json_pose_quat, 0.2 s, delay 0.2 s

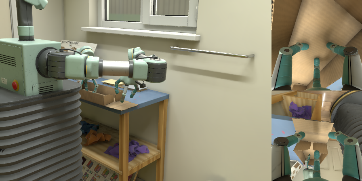R 459 -163 67, 4 36 -93, -92 38 10, 73, tips 0 -45 147, 38 23 146, -38 22 146. L 481 162 16, 1 1 -100, 50 87 1, 54, tips 0 39 146, 28 -17 145, -28 -16 145. Base. Camera -593 -1152 483, 73 63 -26, 66 -75 2
{"right": {"position": [0.459, -0.163, 0.067], "rotation": [0.118, -0.538, 0.823, 0.140], "gripper": 0.073, "thumb": [0.000, -0.045, 0.147], "index": [0.038, 0.023, 0.146], "middle": [-0.038, 0.022, 0.146]}, "left": {"position": [0.481, 0.162, 0.016], "rotation": [0.004, 0.258, 0.966, 0.004], "gripper": 0.054, "thumb": [0.000, 0.039, 0.146], "index": [0.028, -0.017, 0.145], "middle": [-0.028, -0.016, 0.145]}, "base": [0.000, 0.000, 0.000]}

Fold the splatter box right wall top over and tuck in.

{"right": {"position": [0.440, -0.176, 0.049], "rotation": [0.189, -0.658, 0.721, 0.107], "thumb": [0.000, -0.046, 0.147], "index": [0.039, 0.023, 0.146], "middle": [-0.039, 0.022, 0.146]}, "left": {"position": [0.479, 0.161, 0.007], "rotation": [-0.001, 0.261, 0.965, 0.000], "gripper": 0.063, "thumb": [0.000, 0.040, 0.146], "index": [0.034, -0.020, 0.147], "middle": [-0.034, -0.020, 0.146]}}
